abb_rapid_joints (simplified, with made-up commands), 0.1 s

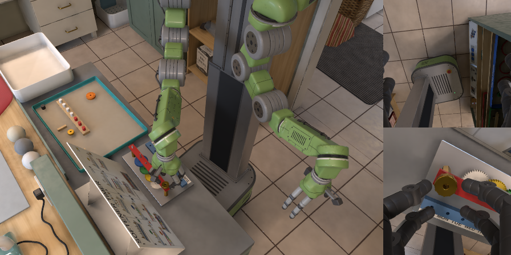R joints -41 22 48 32 134 128 -114, 491 156 94, 0 0 -100, 32 -95 0, 33, tips 19 -24 146, 18 24 146, -18 24 146, -18 -24 146. L joints 65 -23 82 54 117 151 -145, 245 556 125, 0 0 -100, 96 -29 0, 126, tips 18 74 147, 18 -74 147, -18 -74 147, -18 74 147. Torso joints 789. Base. Camera 905 618 1135, -48 -42 -77, -68 73 2
T_ROB_R: MoveAbsJ [-40.7,22.3,48.0,32.2,134.2,128.0,-113.9], v10, fine, tool0;
T_ROB_R: g_MoveTo 32.6;
T_ROB_R: Set_thumb [18.6,-24.3,146.2];
T_ROB_R: Set_index [18.4,24.3,146.2];
T_ROB_R: Set_middle [-18.4,23.5,146.5];
T_ROB_R: Set_ring [-18.4,-23.7,146.5];
T_ROB_L: MoveAbsJ [65.3,-22.6,82.4,54.3,117.0,151.3,-145.1], v10, fine, tool0;
T_ROB_L: g_MoveTo 126.1;
T_ROB_L: Set_thumb [18.4,74.0,146.6];
T_ROB_L: Set_index [18.4,-74.1,146.5];
T_ROB_L: Set_middle [-18.4,-74.1,146.5];
T_ROB_L: Set_ring [-18.4,74.1,146.5];
Set_torso [789.1];
Set_base [0.0,0.0,0.0];

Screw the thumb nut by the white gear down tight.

T_ROB_R: MoveAbsJ [-39.8,21.3,51.2,27.9,136.2,124.8,-141.2], v200, fine, tool0;
T_ROB_R: g_MoveTo 32.7;
T_ROB_R: Set_thumb [18.6,-25.1,146.2];
T_ROB_R: Set_index [18.4,24.5,146.2];
T_ROB_R: Set_middle [-18.4,23.8,146.6];
T_ROB_R: Set_ring [-18.4,-24.0,146.5];
